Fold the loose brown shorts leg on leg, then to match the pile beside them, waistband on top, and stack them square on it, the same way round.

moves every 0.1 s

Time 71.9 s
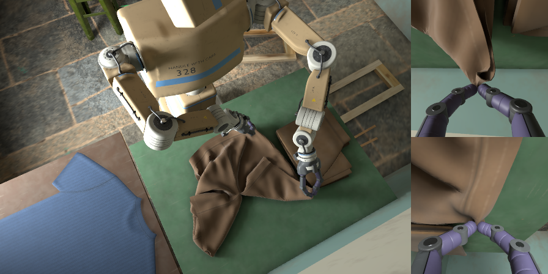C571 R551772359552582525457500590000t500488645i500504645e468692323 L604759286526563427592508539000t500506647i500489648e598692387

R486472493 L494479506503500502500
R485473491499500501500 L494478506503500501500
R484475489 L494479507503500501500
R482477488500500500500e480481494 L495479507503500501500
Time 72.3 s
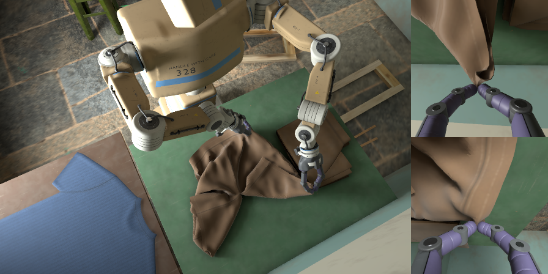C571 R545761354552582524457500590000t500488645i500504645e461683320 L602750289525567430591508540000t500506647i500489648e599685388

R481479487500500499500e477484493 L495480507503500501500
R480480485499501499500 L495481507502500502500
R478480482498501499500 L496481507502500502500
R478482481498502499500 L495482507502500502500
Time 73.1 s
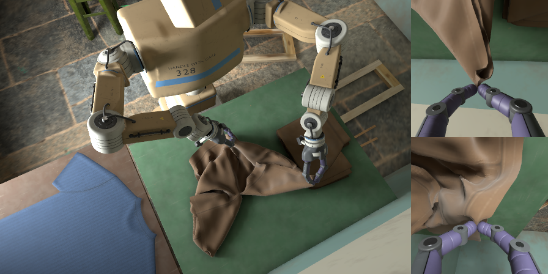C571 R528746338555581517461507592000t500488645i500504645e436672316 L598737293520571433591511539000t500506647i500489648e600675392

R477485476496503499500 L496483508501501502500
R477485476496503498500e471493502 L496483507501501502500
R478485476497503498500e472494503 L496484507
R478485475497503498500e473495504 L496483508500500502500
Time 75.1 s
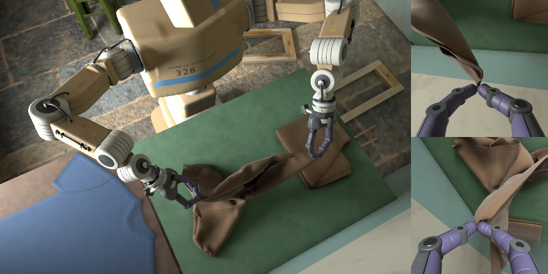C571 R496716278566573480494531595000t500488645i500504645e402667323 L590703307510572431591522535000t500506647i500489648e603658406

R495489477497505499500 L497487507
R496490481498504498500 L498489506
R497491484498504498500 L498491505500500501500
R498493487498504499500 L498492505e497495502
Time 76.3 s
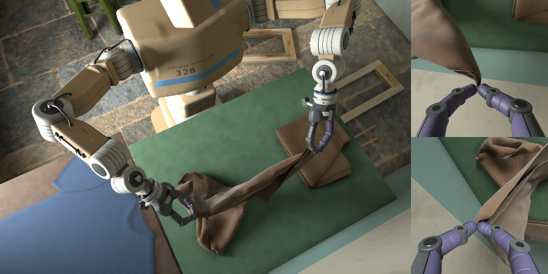C571 R493711264566570471504536593000t500488645i500504645e405666322 L588697310508571430591523534000t500506647i500489648e602655409

hold
R501498502
R501498503
hold
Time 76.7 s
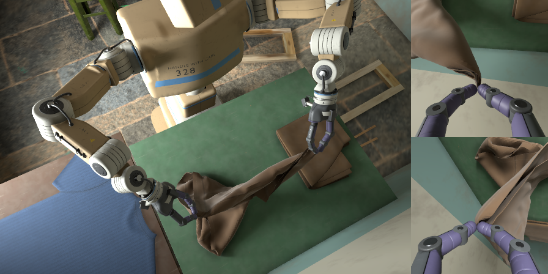C571 R494711265566570471504536593000t500488645i500504645e405666322 L588697310508571430591523534000t500506647i500489648e602655409

hold
hold
hold
hold
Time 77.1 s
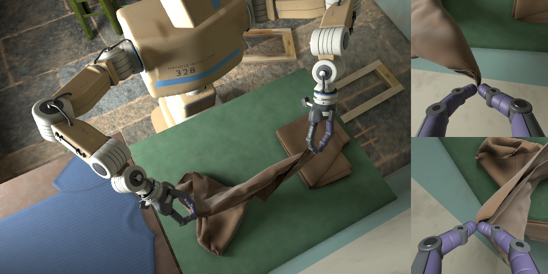C571 R494711265566570471504536593000t500488645i500504645e405666322 L588697310508571430591523534000t500506647i500489648e602655409

hold
hold
R500496502 L500497502
R500493502e503498497 L500493502e502501496
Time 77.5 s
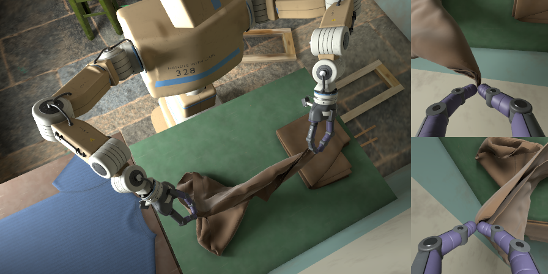C571 R494710265566570471504536593000t500488645i500504645e405666322 L588697310508571430591523534000t500506647i500489648e602655409

R500488502e503496496 L500488502e503498495
R500484501e503492496 L501485501e502494495
R500482502e504488497 L500482502e501490496
R500478502e504485497 L500478502e500487496
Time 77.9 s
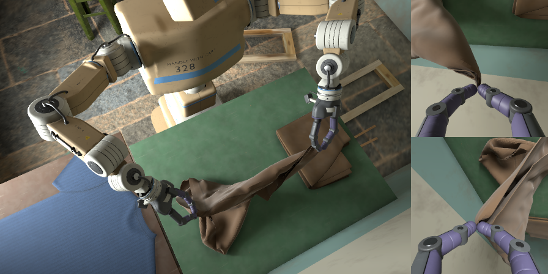C571 R494704265566570471504536593000t500488645i500504645e405662321 L588691310508571430591523534000t500506647i500489648e603652407

R500473502e505483497 L500474502e499484496
R500472502e505482498 L500473502e498483496
R500475501e505482498 L500475501e499483496
R500478501500500500500e504482498 L500478502e500483497
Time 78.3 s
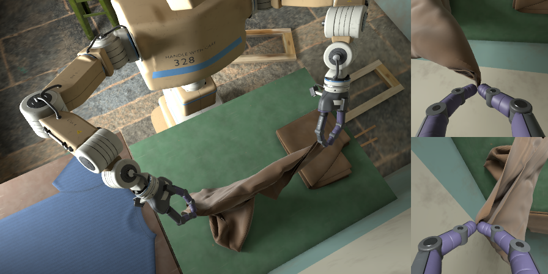C571 R494692265566570471504536593000t500488645i500504645e405655321 L588679310508571430591523534000t500506647i500489648e603644406

R500476502e504481498 L500476502499500500500e500482497
R500476502e504481498 L500476502e500482497
R500476502e504481498 L500476502e499482497
R500479502e504482498 L500479502e499483496
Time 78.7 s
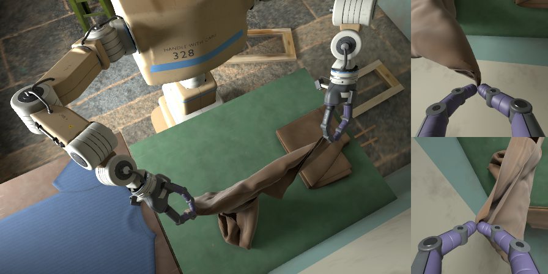C571 R493683265566570471504535593000t500488645i500504645e406646321 L588669310508571430591523534000t500506647i500489648e603636406

R500478502e504481498 L500478502e499483496
R500476502e504481498 L500477502e498481497
R500477502e504481498 L500478502e498482497
R500479502e504482498 L500479502e499483496
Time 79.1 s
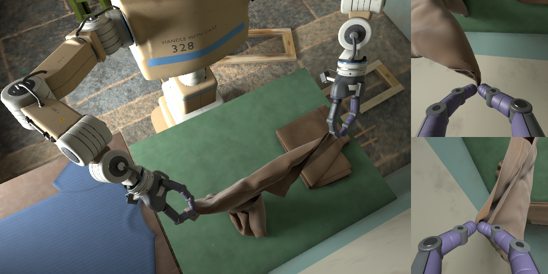C571 R494674265566570471504535593000t500488645i500504645e406638320 L588660310508571430591523534000t500506647i500489648e603627405

R500478502e504482498 L501478502e499483496
R500477501e504481498 L501478502e499482497
R500478502e504482498 L500478502e499482497
R500477502e504481498 L500477502e498482496
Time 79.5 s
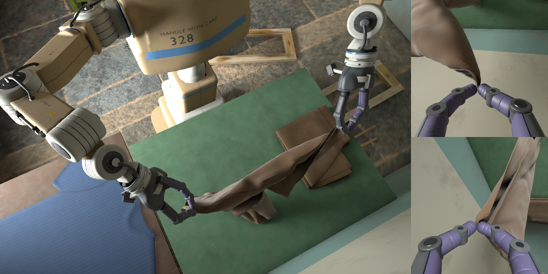C571 R494665265566570471504535593000t500488645i500504645e406630320 L588651310508571430591524534000t500506647i500489648e603619405

R499478502e504482498 L500479503e499483496
R500478502e504482498 L500480503e499483497
R500478502e504482498 L500478502e498482496
R500478502e504482498 L500478502e498482496
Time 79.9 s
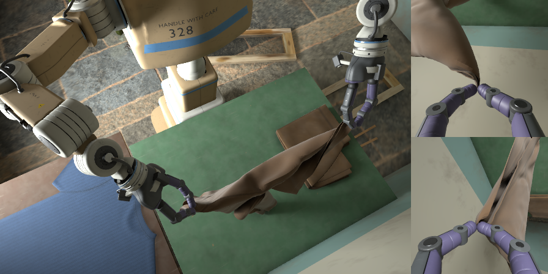C571 R494657265566569471504535593000t500488645i500504645e407622320 L588644310508571430591523534000t500506647i500489648e603611404

R500479502e504482498 L500479502e499483496
R500478502e505482498 L500479502e499483496
R500478502e504482498 L500478502e499482496
R500478502e504482498 L500478503e499482496
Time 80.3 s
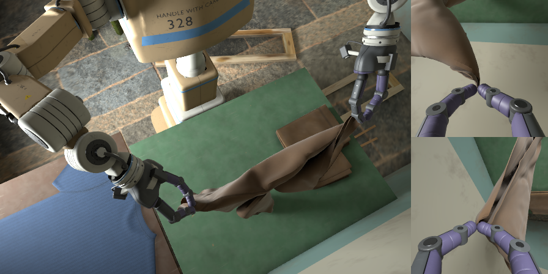C571 R494647265566570471504535593000t500488645i500504645e407614319 L588634310508571430591523534000t500506647i500489648e603603403

R499477502e505482498 L500478503e498483496
R500479503e505484498 L500480502e498485496
R500482503e504486497 L500482502e499486495
R500487502e503489497 L500487502e501489496
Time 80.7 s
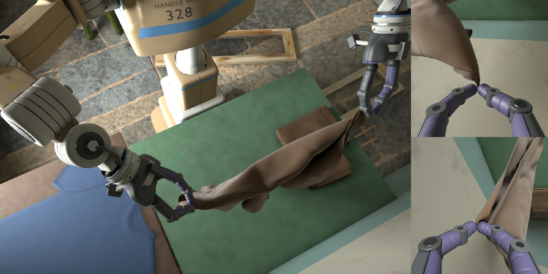C571 R494640265566570471504535593000t500488645i500504645e407607319 L588626310508571430591524534000t500506647i500489648e603596403

R500491502e504494497 L500492502e500495496
Re505499498 Le499500496
L500498503
hold
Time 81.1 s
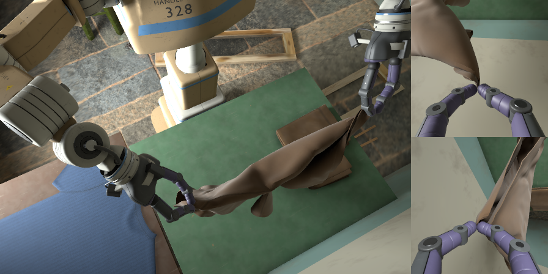C571 R494638265566570471504535593000t500488645i500504645e407606318 L588625310508571430591523534000t500506647i500489648e604595402

hold
hold
hold
hold
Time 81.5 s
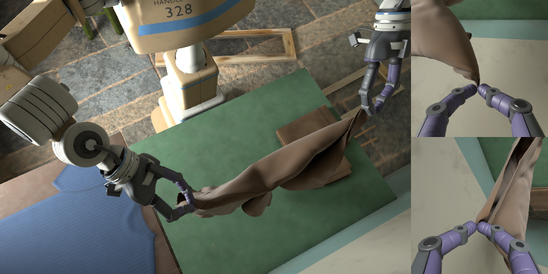C571 R494638265566569471504535593000t500488645i500504645e407606318 L588625310508571430591523534000t500506647i500489648e604595402

hold
hold
hold
hold
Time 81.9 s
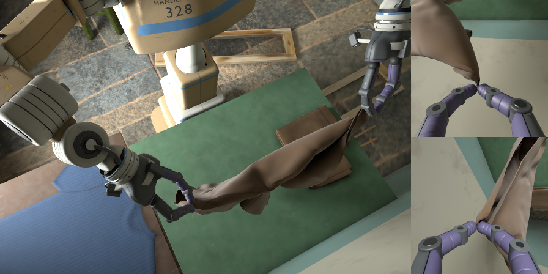C571 R494638265566569471504535593000t500488645i500504645e407606318 L588625310508571430591523534000t500506647i500489648e604595402

hold
hold
hold
hold
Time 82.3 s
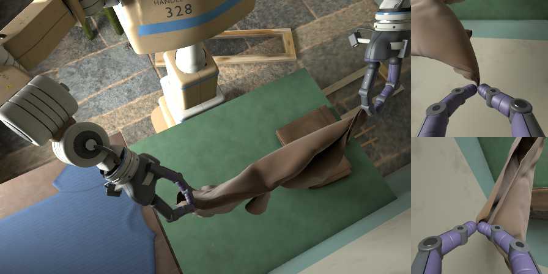C571 R494638265566569471504535593000t500488645i500504645e407606318 L588625310508571430591523534000t500506647i500489648e604595402

hold
hold
hold
hold
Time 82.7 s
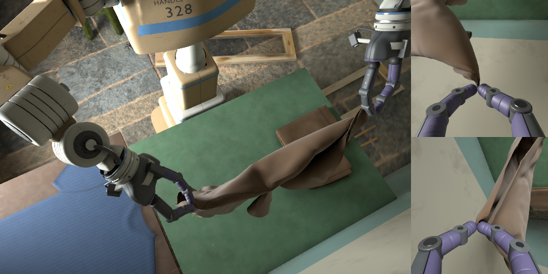C571 R494638265566569471504535593000t500488645i500504645e407606318 L588625310508571430591523534000t500506647i500489648e604595402

hold
hold
hold
hold
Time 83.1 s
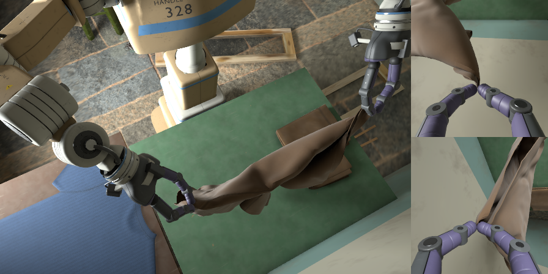C571 R494638265566569471504535593000t500488645i500504645e407606318 L588625310508571430591523534000t500506647i500489648e604595402

hold
hold
hold
hold
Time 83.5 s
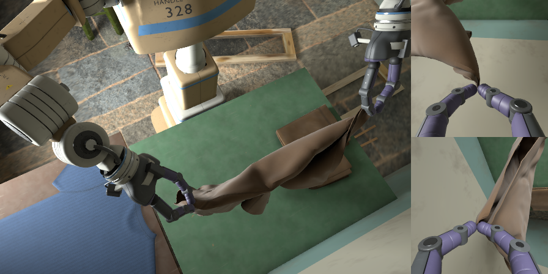C571 R494638265566569471504535593000t500488645i500504645e407606318 L588625310508571430591523534000t500506647i500489648e604595402

hold
hold
hold
hold
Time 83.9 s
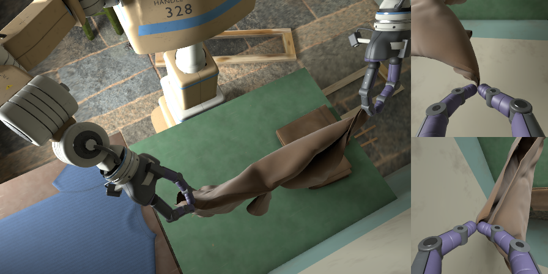C571 R494638265566569471504535593000t500488645i500504645e407606318 L588625310508571430591523534000t500506647i500489648e604595402

hold
hold
hold
hold
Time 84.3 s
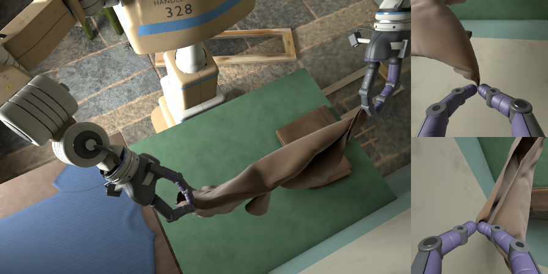C571 R494638265566569471504535593000t500488645i500504645e407606318 L588625310508571430591523534000t500506647i500489648e604595402

hold
hold
hold
hold
